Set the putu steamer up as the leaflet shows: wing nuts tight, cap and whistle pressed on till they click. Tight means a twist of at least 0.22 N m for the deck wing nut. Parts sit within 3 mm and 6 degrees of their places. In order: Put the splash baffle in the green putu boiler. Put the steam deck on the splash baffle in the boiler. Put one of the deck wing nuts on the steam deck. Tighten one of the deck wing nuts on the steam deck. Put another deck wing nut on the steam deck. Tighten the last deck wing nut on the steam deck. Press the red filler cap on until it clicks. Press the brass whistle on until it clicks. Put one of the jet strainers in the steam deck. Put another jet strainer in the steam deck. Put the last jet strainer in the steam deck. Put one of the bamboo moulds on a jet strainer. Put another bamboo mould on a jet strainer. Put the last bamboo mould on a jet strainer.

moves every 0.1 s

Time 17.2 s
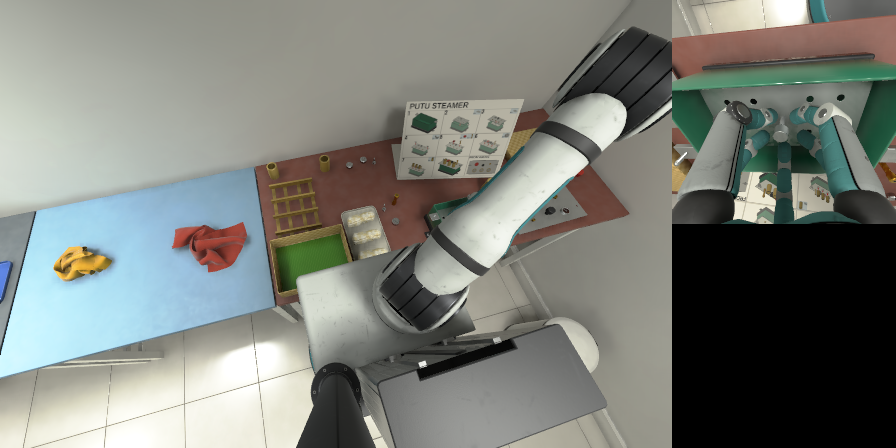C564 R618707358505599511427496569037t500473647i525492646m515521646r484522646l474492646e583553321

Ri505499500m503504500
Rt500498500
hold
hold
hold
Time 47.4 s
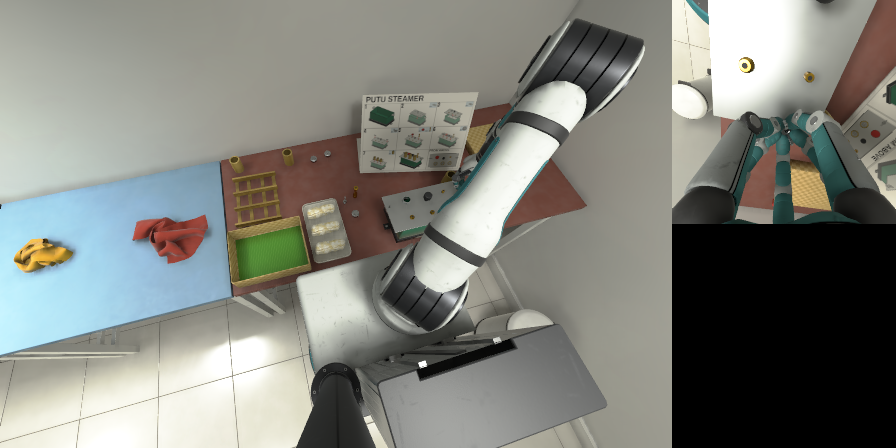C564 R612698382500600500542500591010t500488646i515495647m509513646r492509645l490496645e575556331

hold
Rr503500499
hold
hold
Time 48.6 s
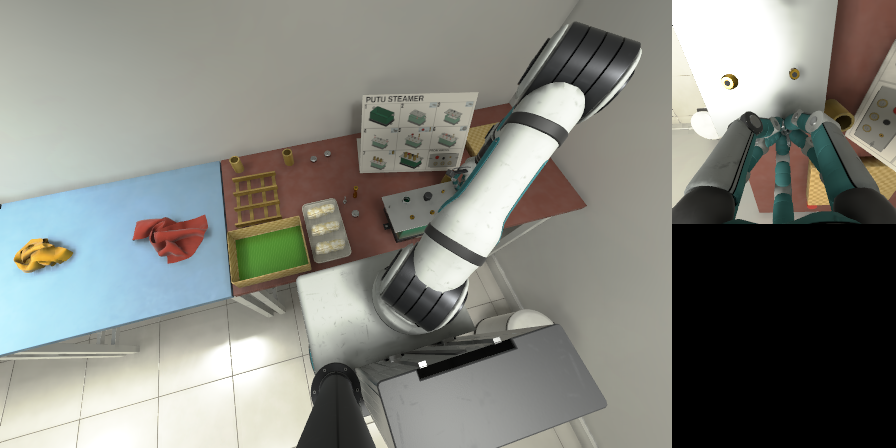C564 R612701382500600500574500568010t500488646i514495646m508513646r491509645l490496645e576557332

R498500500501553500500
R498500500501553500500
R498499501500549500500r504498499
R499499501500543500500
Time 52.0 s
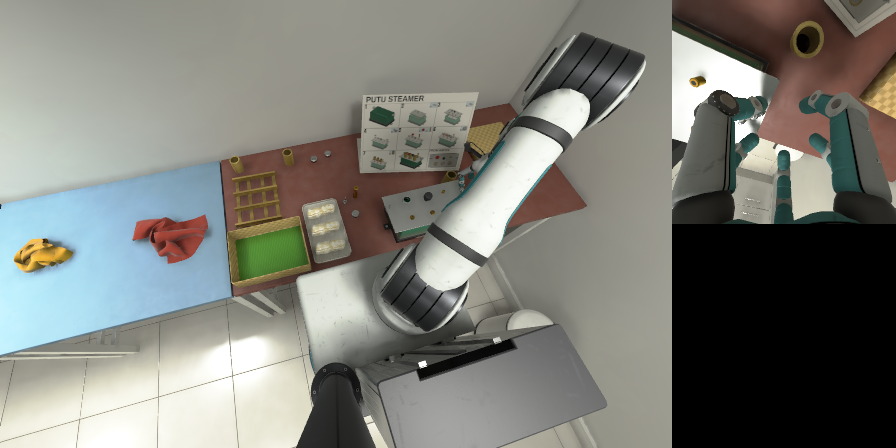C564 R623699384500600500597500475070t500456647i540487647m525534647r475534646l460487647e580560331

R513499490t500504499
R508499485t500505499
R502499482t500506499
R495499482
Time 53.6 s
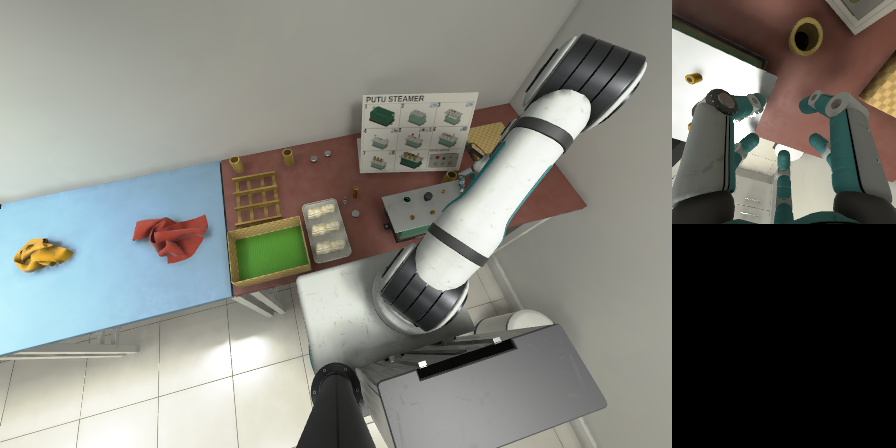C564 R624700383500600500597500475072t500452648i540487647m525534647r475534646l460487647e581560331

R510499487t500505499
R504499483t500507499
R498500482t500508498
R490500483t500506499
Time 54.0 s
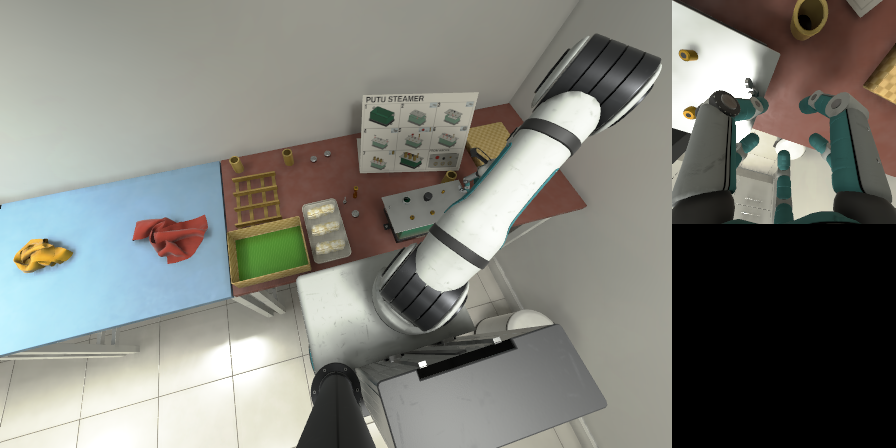C564 R625700378500600500597500474067t500459646i540487647m525534647r475534646l460487647e582559328

R485499486t500504499
R482500493
R482500500t500498500
R484500507t500495501
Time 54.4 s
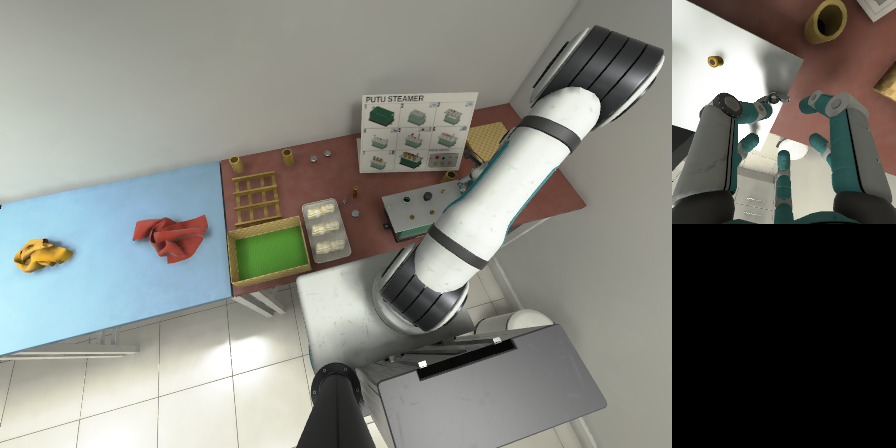C564 R619699377500600500597500474064t500465645i540487647m525534647r475534646l460487647e580556328

R487500512t500493502
R494500515t500491502
R501500516t500492502
R508500513
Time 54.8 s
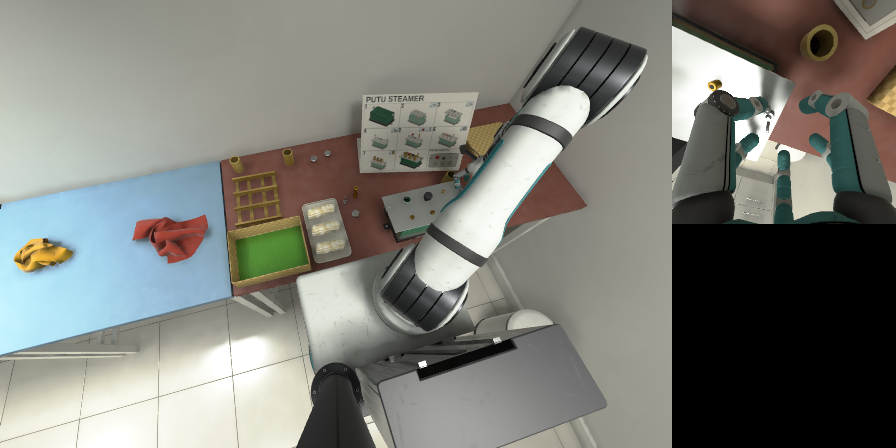C564 R619700383500600500597500475070t500455647i540487647m525534647r475534646l460487647e579558331

R513500508t500498501
R515499501
R515499495t500502500
R511499489t500504499
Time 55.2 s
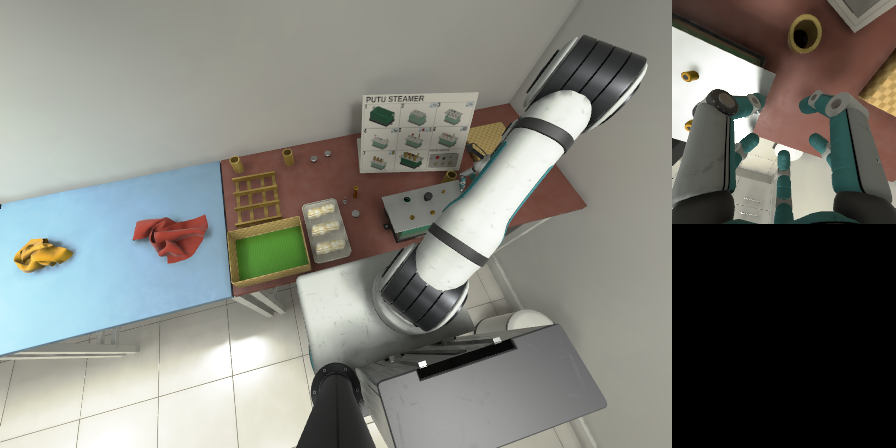C564 R625700383500600500597500475072t500452648i540487647m525534647r475534646l460487647e581561331

R507499484t500506499
R501499482t500507498
R494500481t500507498
R487499485t500506499
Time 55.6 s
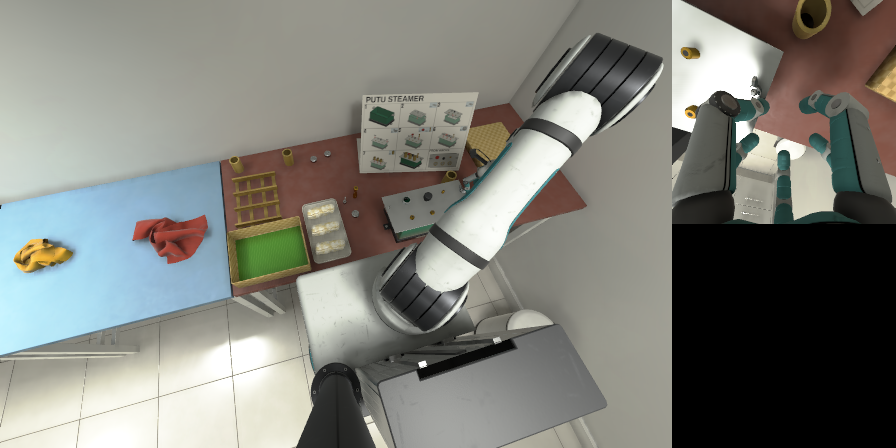C564 R625700377500600500597500474066t500460646i540487647m525534647r475534646l460487647e582558328

R483499490t500502500
R481500497t500499501
R482500504t500496501
R486500510t500494501
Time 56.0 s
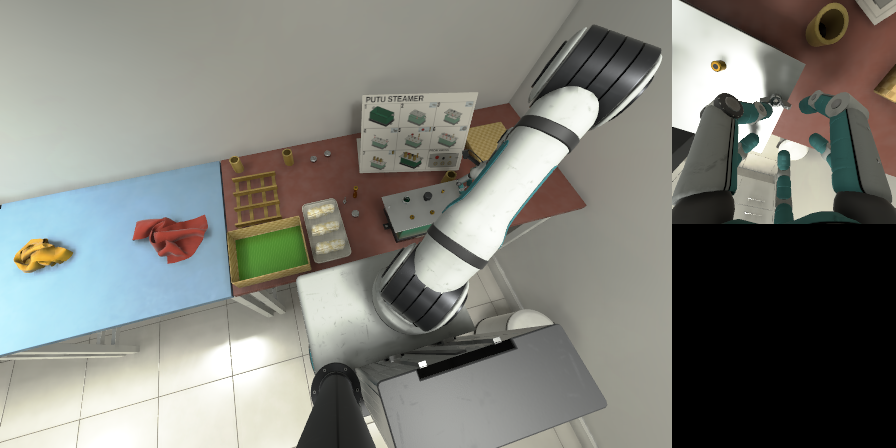C564 R618700377500600500597500475064t500464645i540487647m525534647r475534646l460487647e579556329

R492500514t500493502
R499500515t500492502
R505500515t500493501
R511499511
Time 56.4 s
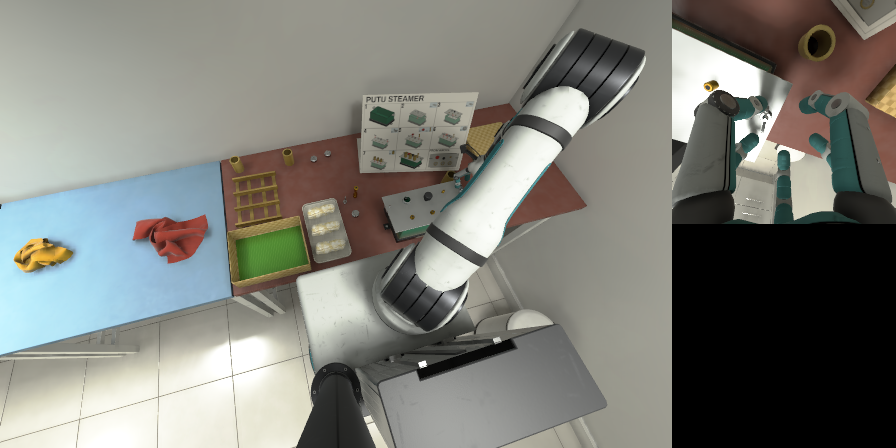C564 R619700383500600500597500475070t500454647i540487647m525534647r475534646l460487647e579559331

R514499505t500499500
R515499498t500502500
R513499491t500504500
R509499486t500505499
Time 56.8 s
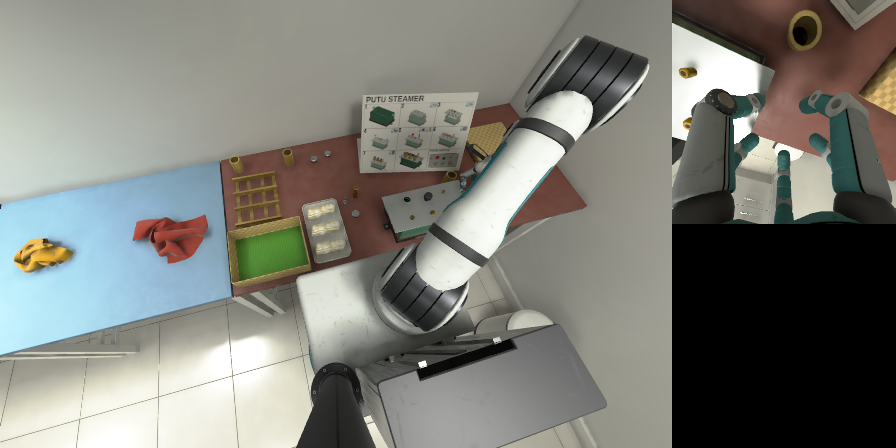C564 R625700382500600500597500475072t500452648i540487647m525534647r475534646l460487647e582561331

R504499483t500507499
R497500482t500508499
R490500481t500508498
R487499488t500503499
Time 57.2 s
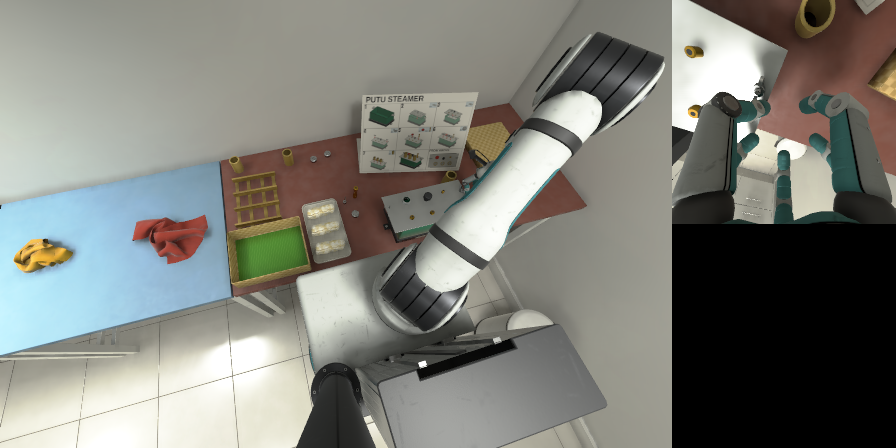C564 R624700376500600500597500474065t500462646i540487647m525534647r475534646l460487647e582558328

R486500493t500499500
R486500498t500497501
R488500501t500495501
R492500501t500494502
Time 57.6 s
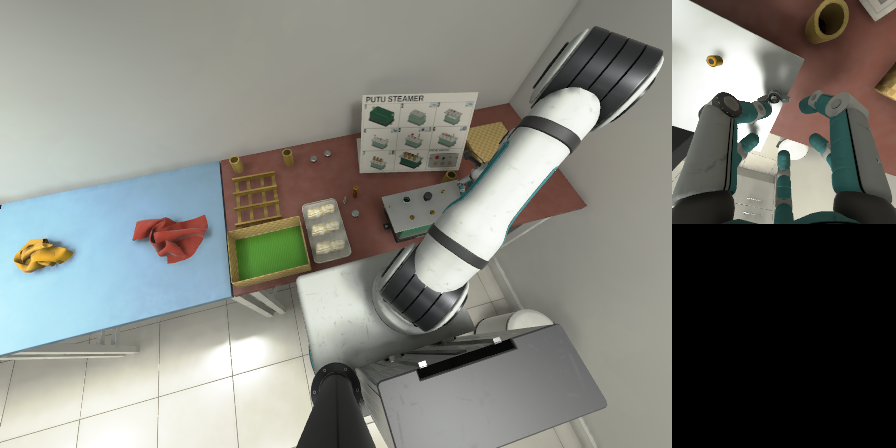C564 R620700376500600500597500475065t500463645i540487647m525534647r475534646l460487647e580556328

Rt500493502
Rt500493502
Rt500493501
hold
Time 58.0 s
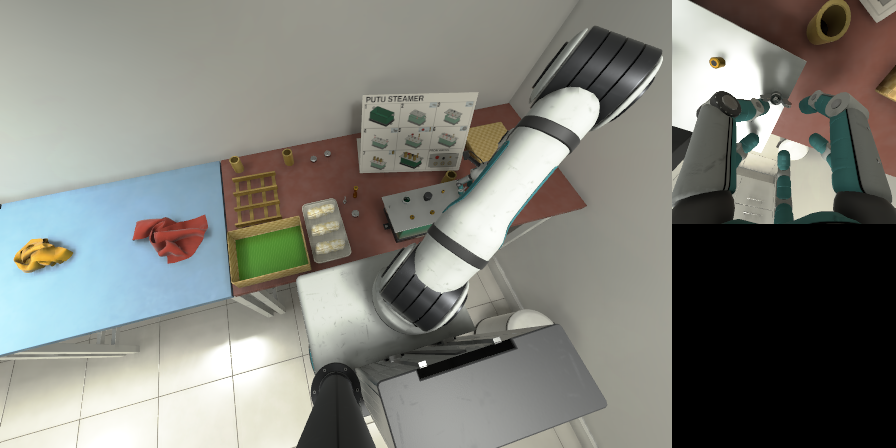C564 R620700376500600500597500475068t500458646i540487647m525534647r475534646l460487647e580556329

Rt500494501
hold
hold
R498499500
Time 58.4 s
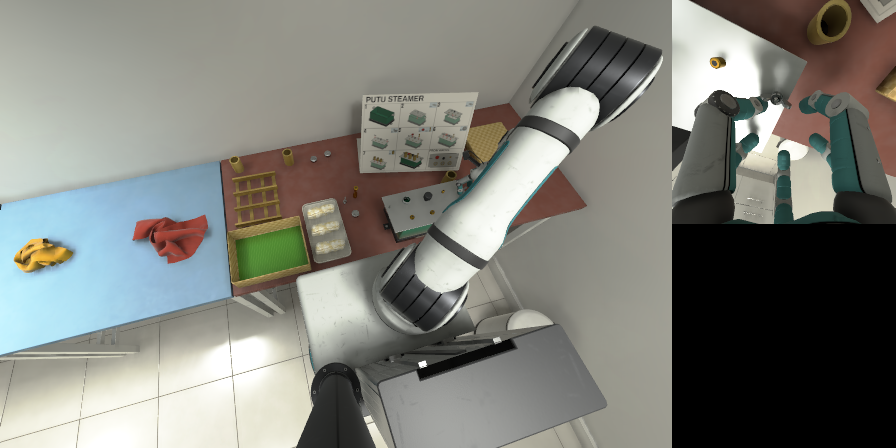C564 R620700376500600500597500475069t500456647i540487647m525534647r475534646l460487647e580556329

R497499501t500497501
R495499504t500498501
R494499505
hold
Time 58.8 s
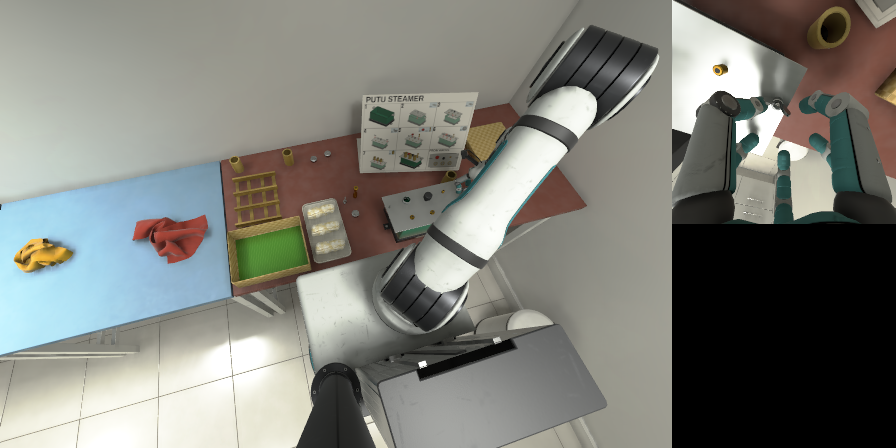C564 R618700377500600500597500475069t500457647i540487647m525534647r475534646l460487647e579556329

Rt500498500
hold
Rt500498500
R498499502
R497499506
R496499507t500498500
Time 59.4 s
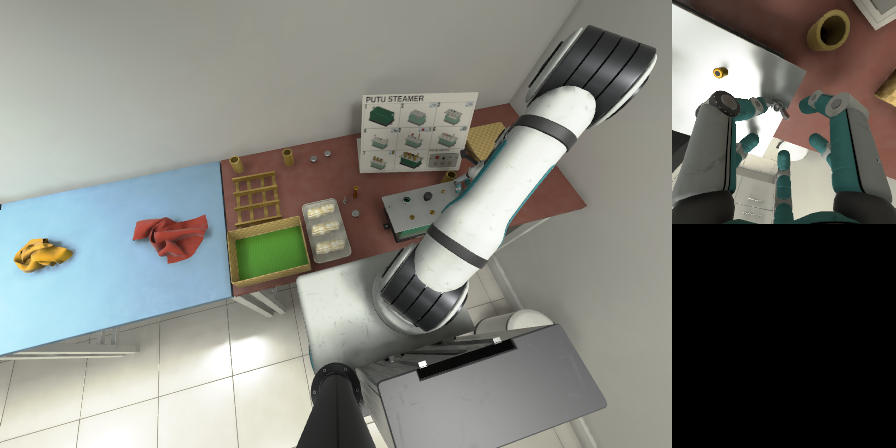C564 R618700378500600500597500475068t500458647i540487647m525534647r475534646l460487647e579557330

hold
Rt500498500
hold
Rt500497501
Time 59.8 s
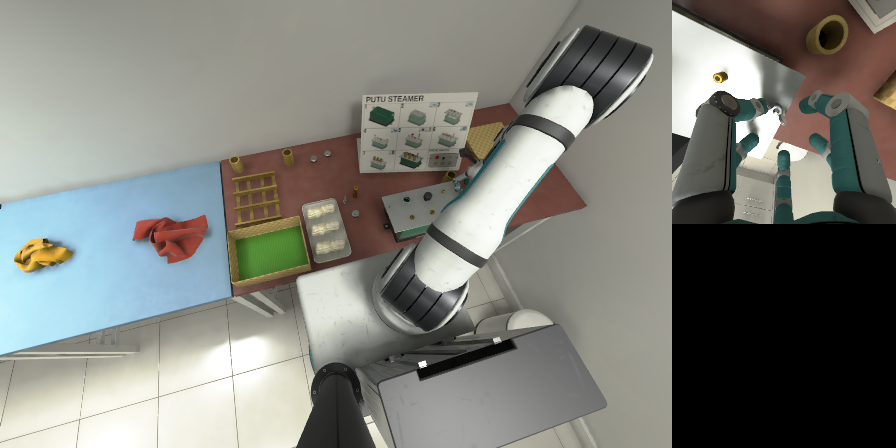C564 R617700379500600500597500475067t500459646i540487647m525534647r475534646l460487647e579557330

R499498503
R499498505t500496501
R499499506
hold
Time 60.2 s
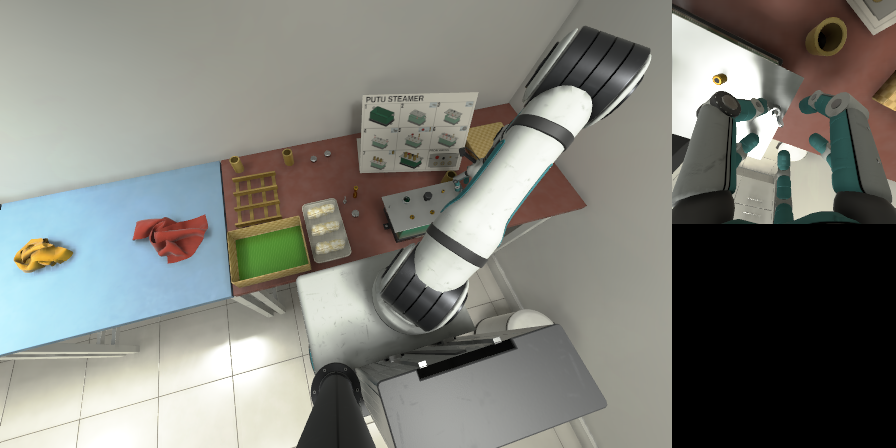C564 R617700380500600499597500475067t500459646i540487647m525534647r475534646l460487647e579557331

R499498503501501500500
R499498503
Rt500495501
R499499501t500501500i498501500m499498500r501498500l503501500
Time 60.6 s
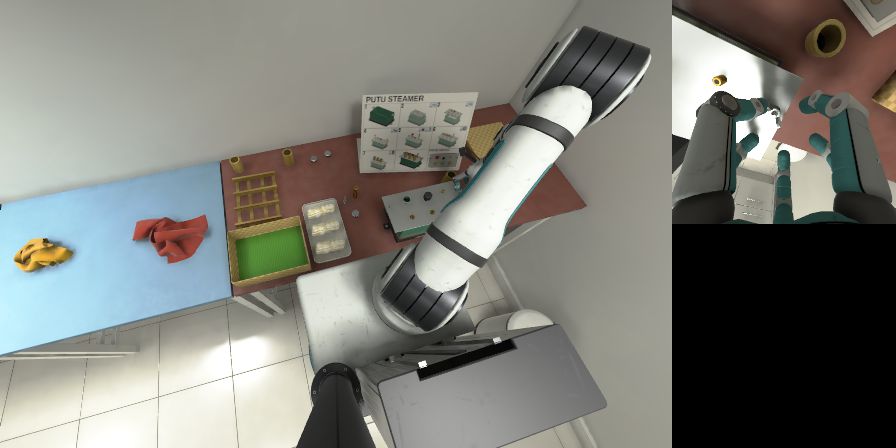C564 R617700380500600500597500475068t500458647i540487647m525534647r475534646l460487647e579557331

R500499496t500506500i494502500m497495500r504495500l506502500
R501498492t500510500i491503500m495492500r505493500l509503500
R503498489t500512500i489503500m494491500r507491500l510503500
R504495490t500503500i489504500m493490500r507491500l511504500
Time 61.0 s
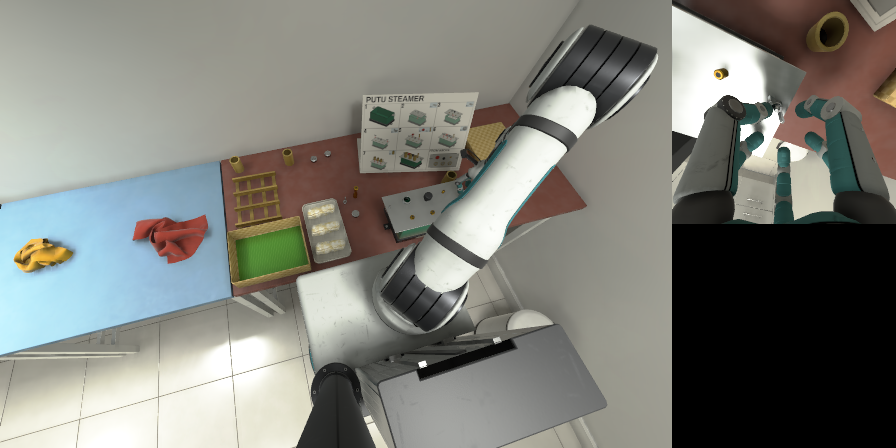C564 R618700377500600500597500475051t500467647i532490647m520528647r480528647l468490647e579556329

R503487494t500503499i497501499m498497499r502498499l503501499
R498481498500498500500t500510496i488504495m492490495r507490495l513504495
R490479500500493500500t500503500i498501500m499499500r501498500l502501500
R481480501500487500500t500503501i498501501m499498501l502501501
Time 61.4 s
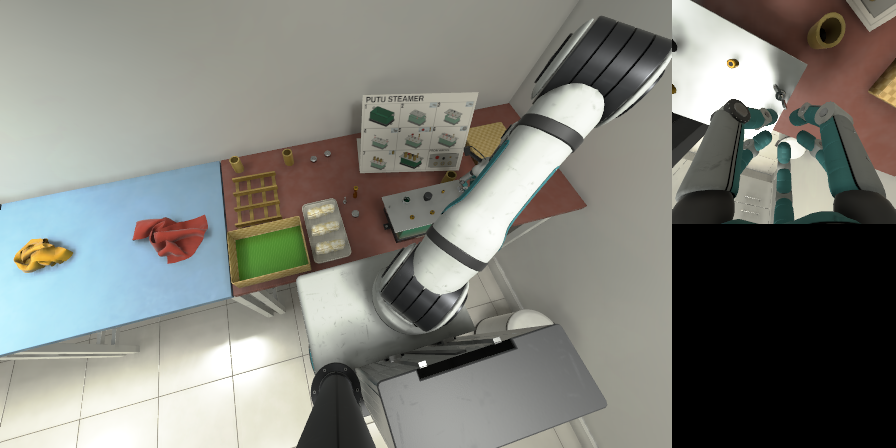C564 R617694376500600500598500479032t500475645i522493644m514519644r486519644l478493644e577552326

R468483502500480500500t500501502m501501502r500500502
R457487503499473500500t500506498i492502497m495493497r505493497l508502497
R451491504500467500500t500501500i500500501m500500501r500500501l500500501
R450494504500464500500t500502499i498501499m499498499r501498499l502501499
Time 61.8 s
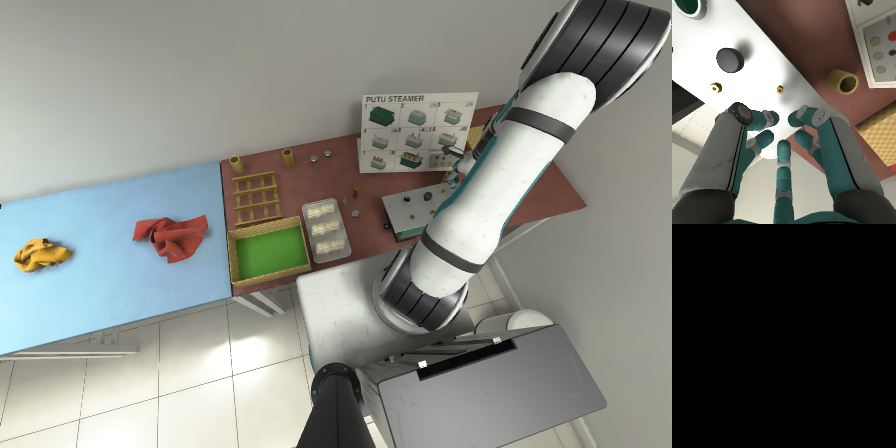C564 R601688378500600500598499518027t500477645i520494645m513517645r487517645l480494645e567545324

R451496503500463501500t500498502i504499502m502503502r498503502l496499502
R454498504500463501500t500499501i502499501
R456499504500463500500
R457499503500463500500
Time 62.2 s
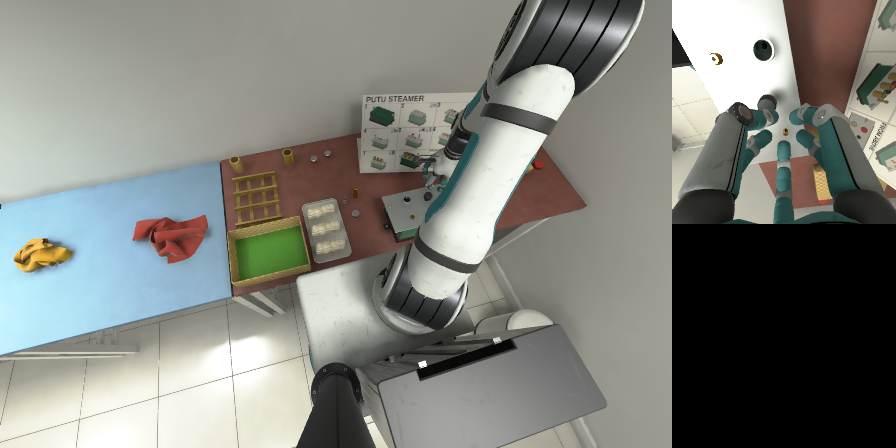C564 R581687380501600500574499567033t500476647i523493646m514520647r486520647l477493647e557542325

R458499503500463501500
R459499503500463501500
R459499502500463500500
R459499502500462500500
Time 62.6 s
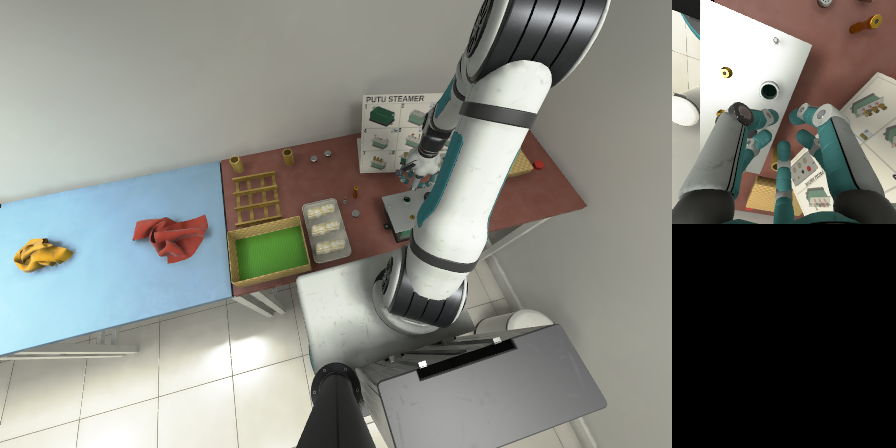C564 R563687381501600500527500596033t500476647i523492647m515520647r486520647l477493647e549540325

R460499503500462501500
R460499503500463501500
R459500503500463501500
R458501503500463500500
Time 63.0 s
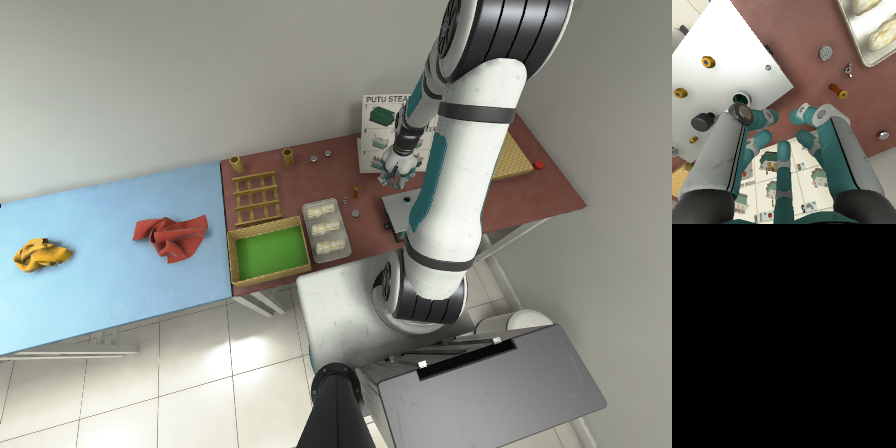C564 R545687383500600500470500595033t500476647i523492647m515520647r486520647l477493647e540540326

R457502503500463500500
R457505504500463501500
R457508503500465501500
R459512503500467501500
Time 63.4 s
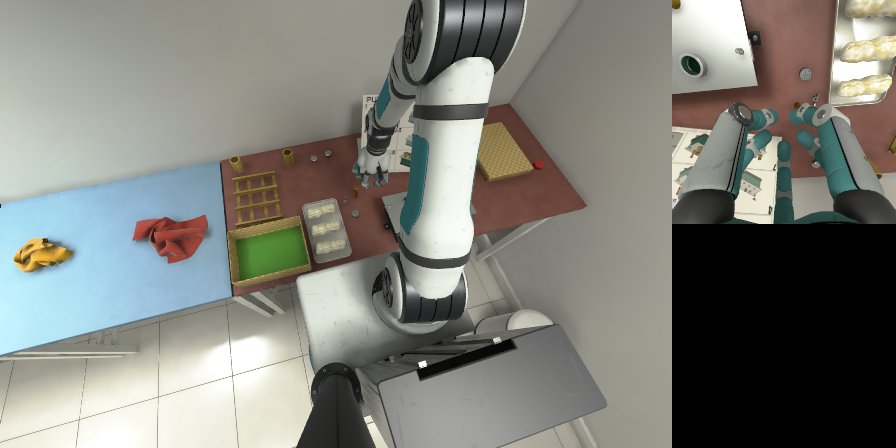C564 R526690384500600500425500566033t500476647i523492647m515520647r486520647l477493647e531541329

R462515503500469501500
R468520502500472500500
R475526502500476500500
R482529501500480501500
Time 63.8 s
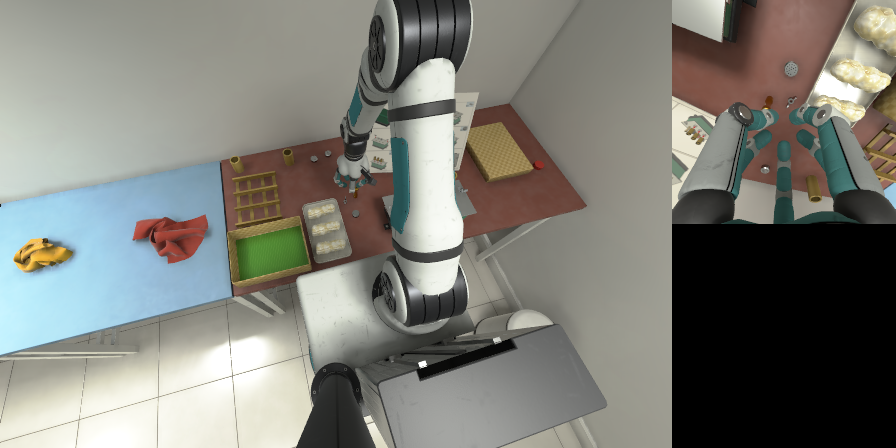C564 R512699386501600499404501529033t500476647i523492647m515520647r486520647l477493647e523548335

R491527500501485501500
R497521499501491501500
R500514499500496501500
R501508500
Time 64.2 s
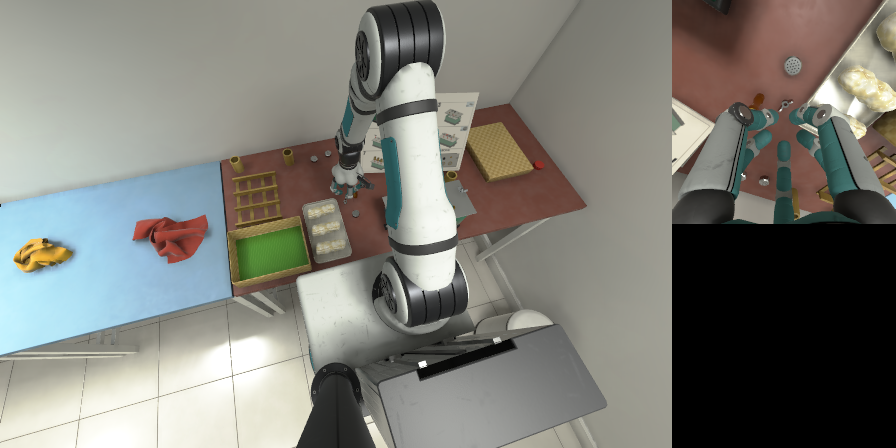C564 R509708386500600500401500513033t500476647i523492647m515520647r486520647l477493647e520555341

R501503499
R501500499
hold
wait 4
R502500500
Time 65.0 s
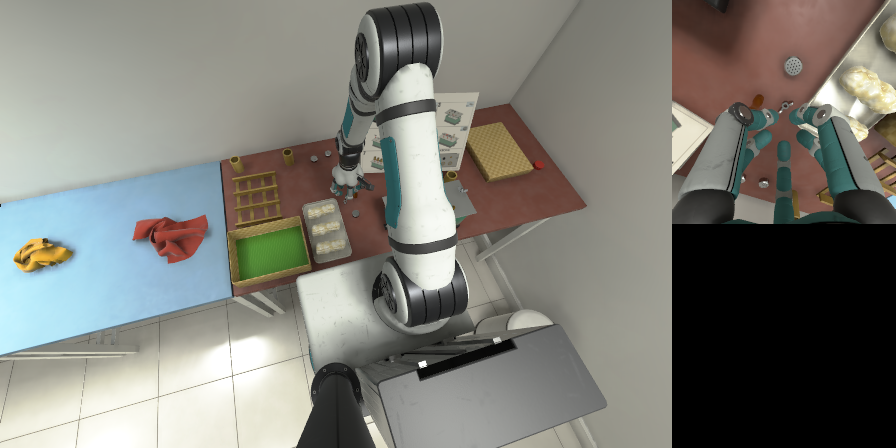C564 R509709386500600500401500513033t500476647i523492647m515520647r486520647l477493647e520555342

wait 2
R501499499
hold
Rt500501500i499500500m499499500r501499500l501500500
R502506499501497499500t500502499i497501499m498498499r502498499l503501499
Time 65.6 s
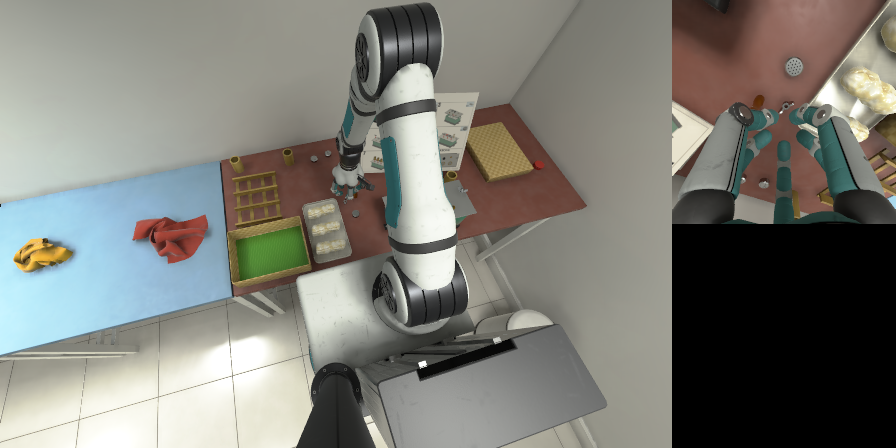C564 R509710386500600500401500513032t500476647i523493647m514519647r486520647l477493647e520556342

R503514498501494499500t500506498i492503497m495493497r505494497l508502497
R503523498500495500500t500501500i499500500m499499500r500499500l501500500
R502528499t500503499i497501498m498497498r502497498l504501498
R501529499t500498501i503499501m502502501r498502501l497499501
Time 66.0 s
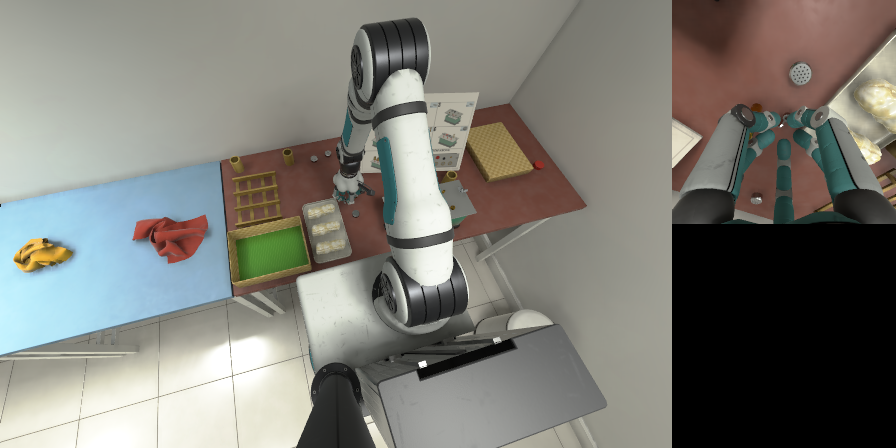C564 R510721386500600500400500507024t500479646i518494645m511516645r488516645l482494645e519562347

R501525499r499502501
R502518500i503499502
R502511500
R502505500
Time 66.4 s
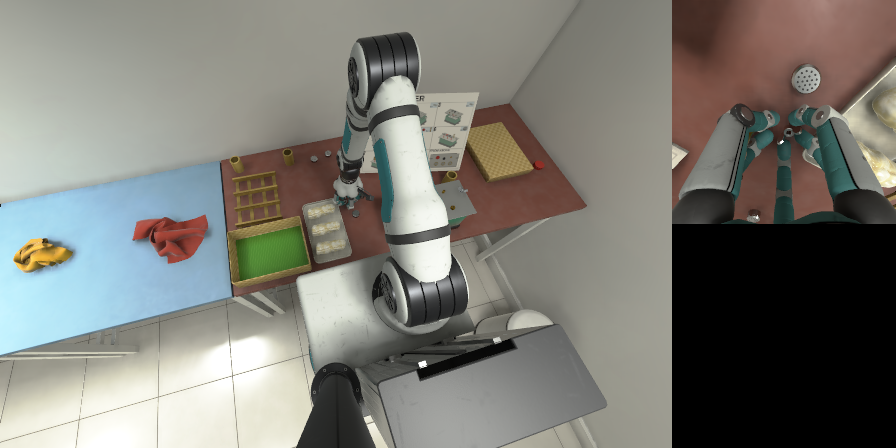C564 R510728386500600500400500507028t500478646i521493647m513518646r487518646l479493646e518569351

hold
R501499499
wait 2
Rt500501501i499501500
R500500499t500504501i495502500m498498501r502497501l503501501
R500501499t500508500i492503500m496495501r504494501l506502501
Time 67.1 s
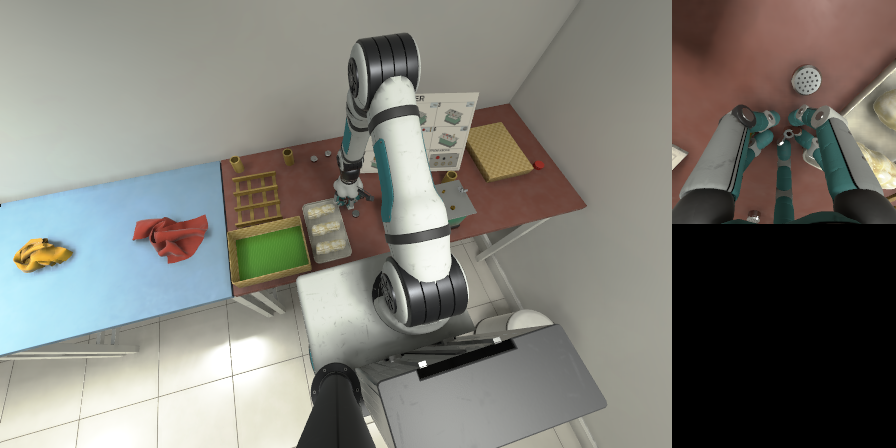C564 R510728386500600500400500507027t500479647i520494647m513518646r487518647l479493646e518570351

Ri490503500m494492500r506491500l510503500
R500500499t500506499i494502499m496495499r503495499l506502499
R500500498t500505499i495502499m499499499r501499499l506502499
R500501498t500502498i496502497m497496497r503496497l504502497
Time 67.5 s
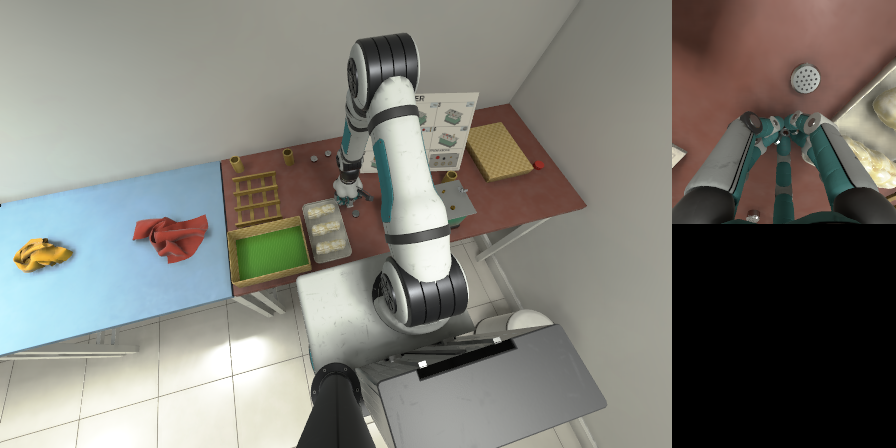C564 R510728386500600500400500507014t500487646i513495647m510513647r490513647l486494647e518570351

Rt500502498i494503496m496495496r505494496l505503496
Ri495502497r505494497l504502497
Rm496495497
hold
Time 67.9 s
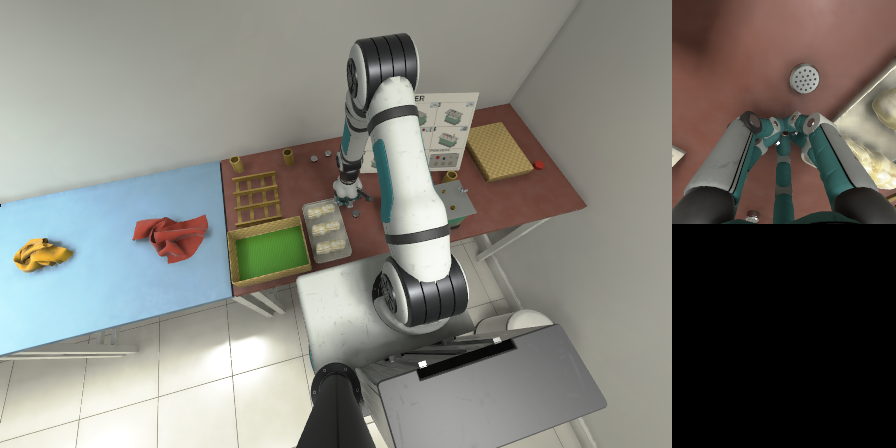C564 R510728386500600500400500507012t500488645i511495646m509512646r491512647l488495646e518570351

hold
R501497499
R501493499
R501486499
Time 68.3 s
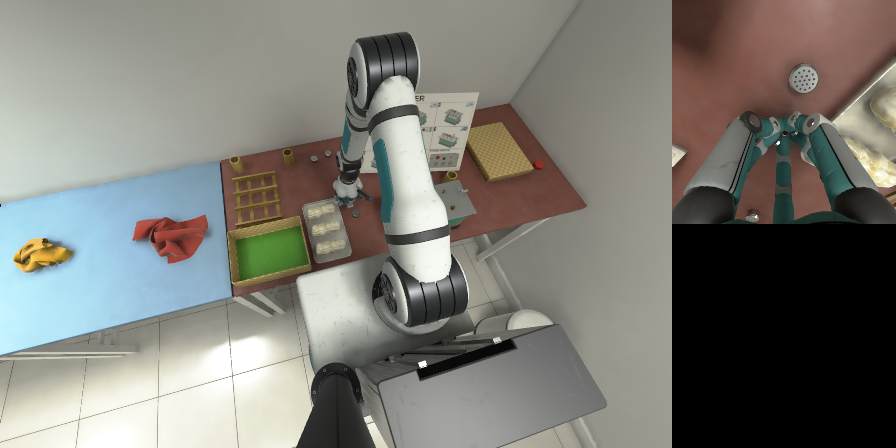C564 R510727385500600500400500507012t500488645i511495646m509512646r491512647l488495646e518569351

R501479499
R500471500
R500465500
R501460500
